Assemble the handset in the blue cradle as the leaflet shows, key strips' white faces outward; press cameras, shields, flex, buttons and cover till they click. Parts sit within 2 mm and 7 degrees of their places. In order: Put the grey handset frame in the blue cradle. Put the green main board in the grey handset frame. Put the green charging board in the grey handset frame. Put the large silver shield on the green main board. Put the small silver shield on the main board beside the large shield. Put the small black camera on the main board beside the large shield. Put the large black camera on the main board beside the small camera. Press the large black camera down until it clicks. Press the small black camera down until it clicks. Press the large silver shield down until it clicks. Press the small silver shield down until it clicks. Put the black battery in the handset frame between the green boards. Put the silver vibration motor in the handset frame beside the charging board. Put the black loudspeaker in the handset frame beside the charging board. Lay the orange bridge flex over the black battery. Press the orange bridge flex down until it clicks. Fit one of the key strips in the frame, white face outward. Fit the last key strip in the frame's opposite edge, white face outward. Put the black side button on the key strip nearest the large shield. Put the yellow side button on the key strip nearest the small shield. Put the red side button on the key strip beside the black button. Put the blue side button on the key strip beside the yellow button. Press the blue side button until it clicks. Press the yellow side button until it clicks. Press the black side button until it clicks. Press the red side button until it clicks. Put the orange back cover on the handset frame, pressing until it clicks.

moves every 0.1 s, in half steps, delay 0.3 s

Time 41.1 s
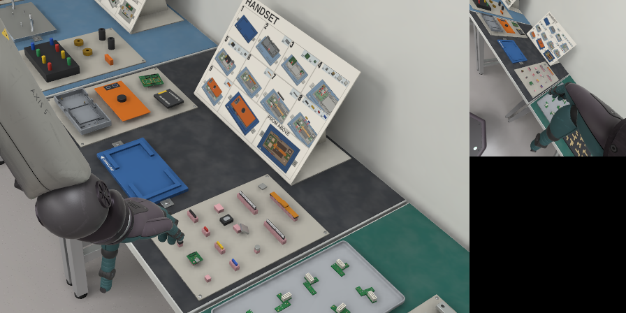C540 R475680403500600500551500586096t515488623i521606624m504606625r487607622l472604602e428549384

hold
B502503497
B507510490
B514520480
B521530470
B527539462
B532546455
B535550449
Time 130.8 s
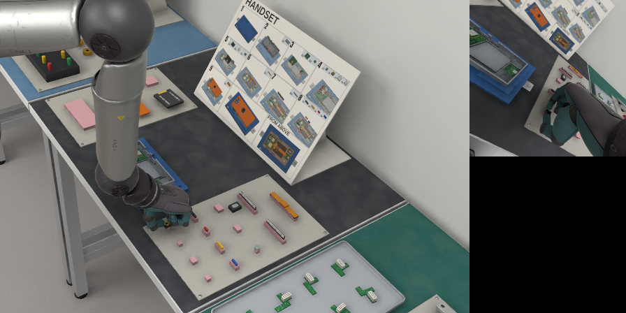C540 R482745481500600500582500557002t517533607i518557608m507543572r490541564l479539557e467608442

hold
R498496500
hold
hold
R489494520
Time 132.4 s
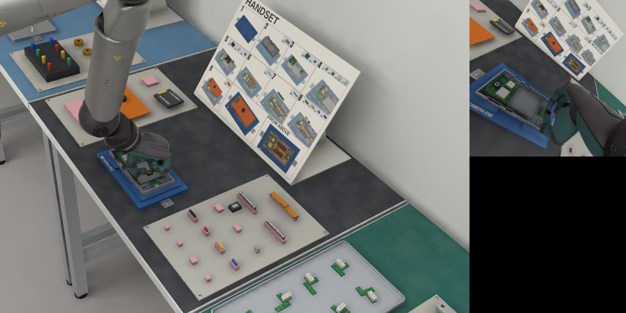C540 R467737516500600500582500557002t517533607i518557608m507543572r490541564l479539557e468603477

R457516596
R468514572
R479508542
hold
R497500505
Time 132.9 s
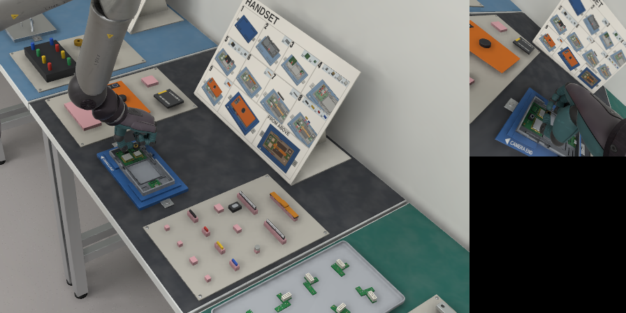C540 R458740538500600500582500558002t517533607i518557608m507543572r490541564l479539557e463607497

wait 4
R502498498
hold
hold
hold
R499506496
R499514496
R499520496
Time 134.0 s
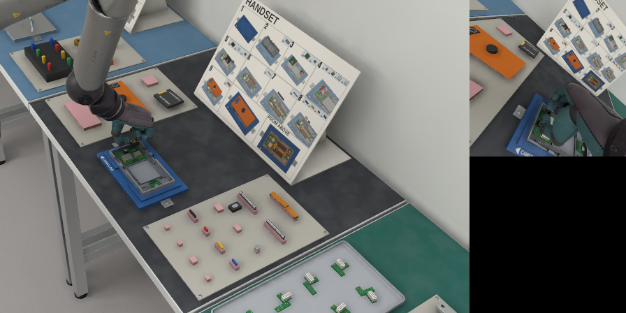C540 R457741540500600500582500558002t517533607i518557608m507543572r490541564l479539557e463608499

R500518498
R500514498
R500510498
hold
Ri500499499
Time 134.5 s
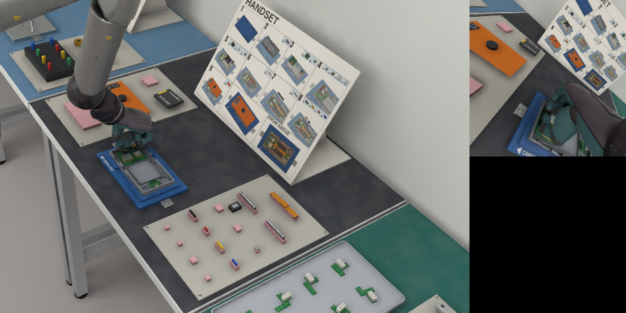C540 R457744540500600500582500558002t517533607i518557608m507543572r490541564l479539557e463611500

Ri500499500
Rt500499500i500501500
Rt500496502i500503500
Rt500495501i500504500
hold
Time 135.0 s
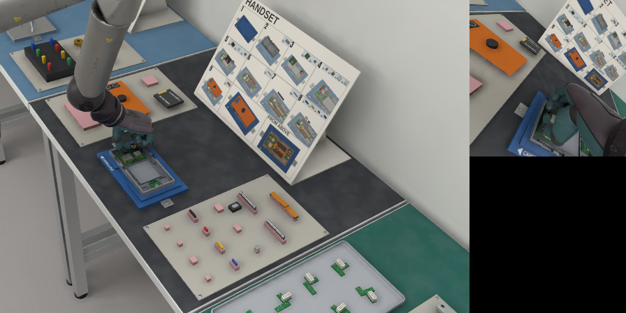C540 R457744540500600500582500558002t517533606i518557608m507543572r490541564l479539557e464612500

Rt500497500i499502500
Rt500497500i499502500
hold
R500496498
R498488498
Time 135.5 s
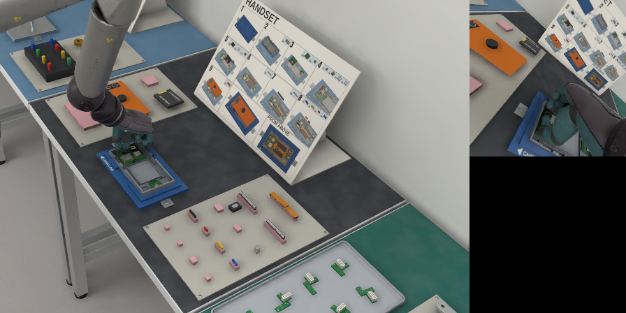C540 R457744540500600500582500558008t517529606i518561608m507543572r490541564l479539557e463612500

R498474498t500498501
R498462498
R500454500t500500501i500502500
R500456498t500503500m500500501r500500501l500500501
R500468498i500501500m500500502r500500502l500500502
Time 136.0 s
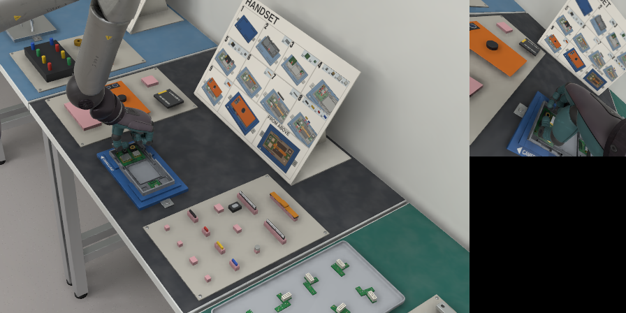C540 R457741540500600500582500558011t517527607i518562608m507543572r490541564l479539557e463609500

hold
Rt500501500
Rt500501500
hold
hold
